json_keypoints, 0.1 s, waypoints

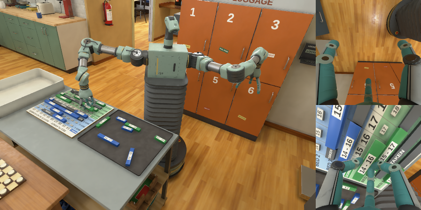R 223 -562 61, 0 0 -100, -84 54 0, 17, tips 0 -23 146, 7 11 141, -6 11 141. L 182 581 257, 0 0 -100, 0 -100 0, 142, tips 0 82 147, 71 -41 147, -71 -41 147. Base. Camera 1407 -108 904, -83 4 -56, 1 100 6
{"right": {"points": [223.1, -562.0, 180.9, 238.2, -571.7, 60.9, 207.4, -551.7, 61.0], "thumb": [0.0, -22.8, 146.3], "index": [6.6, 11.4, 141.0], "middle": [-6.4, 11.4, 141.2]}, "left": {"points": [182.0, 580.7, 376.9, 181.8, 499.6, 256.9, 181.8, 661.7, 256.8], "thumb": [0.0, 82.0, 146.6], "index": [71.1, -41.0, 146.5], "middle": [-71.1, -41.0, 146.5]}, "base": [0.0, 0.0, 0.000]}

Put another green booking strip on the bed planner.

{"right": {"points": [219.1, -565.4, 178.1, 227.7, -571.0, 58.0, 209.4, -559.5, 58.1], "thumb": [0.0, -0.8, 135.3], "index": [-3.3, -1.8, 131.9], "middle": [3.5, -1.9, 132.2]}, "left": {"points": [182.2, 581.2, 376.2, 182.1, 500.0, 256.3, 182.1, 662.1, 256.1]}, "base": [0.0, 0.1, 0.000]}
